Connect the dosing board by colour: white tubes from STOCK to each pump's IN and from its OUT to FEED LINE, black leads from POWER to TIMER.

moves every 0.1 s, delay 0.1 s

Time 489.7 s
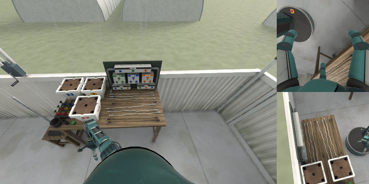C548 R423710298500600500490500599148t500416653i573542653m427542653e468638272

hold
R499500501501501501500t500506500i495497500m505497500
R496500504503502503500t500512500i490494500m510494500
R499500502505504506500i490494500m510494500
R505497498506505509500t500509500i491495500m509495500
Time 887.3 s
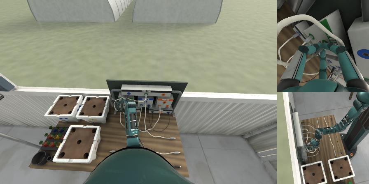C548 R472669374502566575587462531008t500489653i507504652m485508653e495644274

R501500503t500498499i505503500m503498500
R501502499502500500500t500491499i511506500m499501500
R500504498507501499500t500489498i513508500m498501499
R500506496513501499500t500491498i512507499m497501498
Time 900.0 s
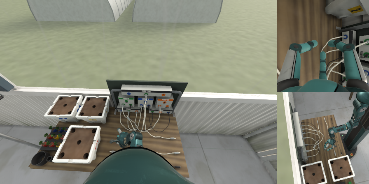C548 R463702320460569561554464576038t500472653i524514652m477514652e499649233

R506472505492514496500
R509484508492514497500
R512497512493514498500
R514503513493514499500
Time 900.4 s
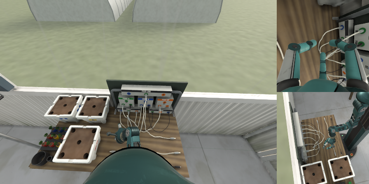C548 R466691323477578559567469567042t500470653i526515652m475515652e500649236

R514503513493513499500
R514503512492513499500
R514502513493514499500
R514503513493514499500
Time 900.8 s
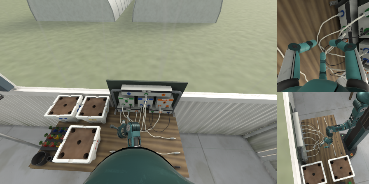C548 R473693328490584553579475555042t500470653i526515652m475515652e499649243

R514503513493514499500
R514502513493513499500
R513502512494512499500
R508502507496508500500
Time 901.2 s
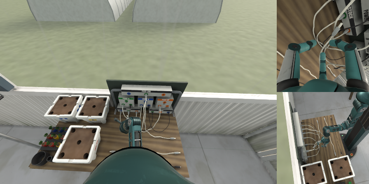C548 R480694334502590544589478540042t500470653i526515652m475515652e498649250

R503501502
hold
R500499500500500499500
hold
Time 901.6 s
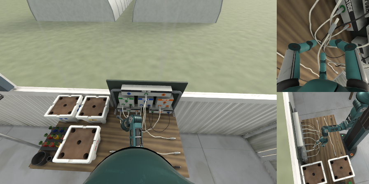C548 R482695335505591540592480534042t500470653i526515652m475515652e498649253

hold
hold
R501506503499500501500t500502500i499499500m501499500
R502511506498501501500t500512495i486492494m514492494
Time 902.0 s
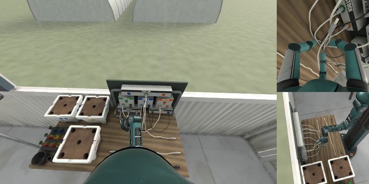C548 R482694336506591540592479534042t500470653i526515652m475515652e498649253

R502512508498501500500t500503500i498499500m502499500
R502513508498501500500t500508498i491495497m509495497
R502513508498501500500t500519491i477487487m522487487
R502511506498500500500t500504498i495497498m505497498
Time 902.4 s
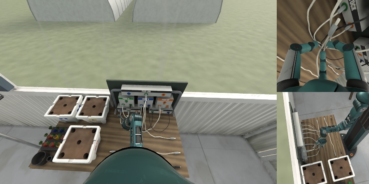C548 R483700339506593537592481533029t500477651i519511651m481511651e498648257

R501506504t500492503i508505504m492505504
hold
hold
hold
